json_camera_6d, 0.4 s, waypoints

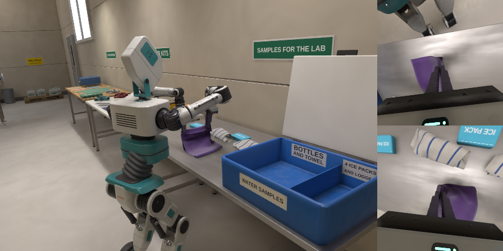R 134 -1 1914, -7 87 48, 53 44 -73, 9. L -31 35 1833, 15 98 15, -51 -6 86, 8. Base. Camera 687, -7 -96 -28
{"right": {"position": [0.134, -0.001, 1.914], "rotation": [0.846, -0.204, 0.492, 0.528, 0.441, -0.726], "gripper": 0.009}, "left": {"position": [-0.031, 0.035, 1.833], "rotation": [-0.847, 0.204, -0.490, -0.510, -0.056, 0.858], "gripper": 0.008}, "base": [0.000, 0.000, 0.000]}

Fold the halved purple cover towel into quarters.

{"right": {"position": [0.132, 0.003, 1.921], "rotation": [0.847, -0.207, 0.490, 0.528, 0.445, -0.724], "gripper": 0.002}, "left": {"position": [-0.034, 0.038, 1.840], "rotation": [-0.847, 0.201, -0.491, -0.513, -0.070, 0.856], "gripper": 0.005}, "base": [0.000, 0.000, 0.000]}
